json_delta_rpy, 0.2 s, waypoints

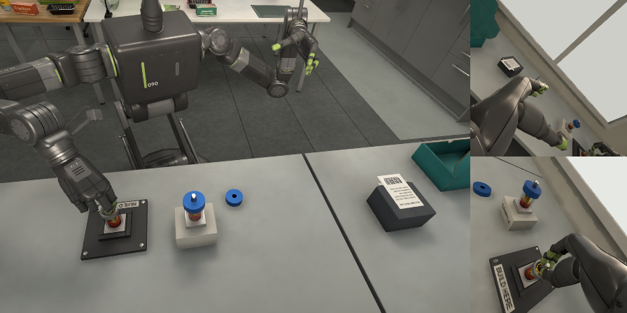R 526 -295 111, 5 2 -100, 93 36 6, 5, tips 15 36 125, 24 57 127, 7 54 126, -10 42 58, -21 41 53. L 410 296 313, 36 -92 -17, -92 -38 8, 96, tips 15 12 123, 21 -106 124, 4 -106 125, -13 -107 122, -28 -104 102. Camera 961 -248 668, -57 39 -72, 50 86 7

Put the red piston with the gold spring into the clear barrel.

{"right": {"position": {"x": 0.7, "y": 11.2, "z": 5.0}, "rotation": {"roll": 0.0, "pitch": 0.1, "yaw": 0.0}, "grip": 0.21, "thumb": {"thumb_x": -0.1, "thumb_y": -9.3, "thumb_z": -0.1}, "index": {"index_x": -0.1, "index_y": 10.1, "index_z": -0.7}, "middle": {"middle_x": 0.0, "middle_y": 12.5, "middle_z": -0.4}, "ring": {"ring_x": 0.0, "ring_y": 0.0, "ring_z": 2.0}, "little": {"little_x": 0.0, "little_y": 0.0, "little_z": 2.0}}, "left": {"position": {"x": 0.2, "y": 0.3, "z": 0.0}}}
